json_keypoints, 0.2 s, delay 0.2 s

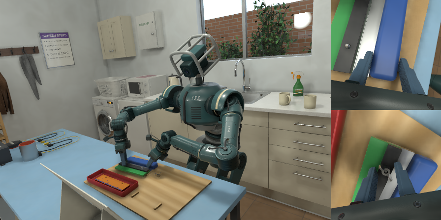R 490 -137 52, 0 0 -100, -61 -80 0, 30. L 388 -29 39, 20 -60 -77, -95 -32 0, 45. Base. Camera 937 938 599, -55 -79 -25, -80 59 -11
{"right": {"points": [490.6, -136.6, 171.6, 505.6, -116.8, 51.5, 475.2, -156.6, 51.6]}, "left": {"points": [363.7, 42.8, 131.9, 357.3, -39.5, 38.9, 418.9, -18.8, 39.0]}, "base": [0.0, 0.0, 0.000]}

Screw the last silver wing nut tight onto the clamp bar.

{"right": {"points": [490.6, -136.6, 175.5, 505.0, -116.4, 55.5, 475.9, -157.2, 55.6]}, "left": {"points": [363.7, 42.8, 137.0, 350.8, -41.7, 44.0, 425.4, -16.7, 44.2]}, "base": [0.0, 0.1, 0.000]}
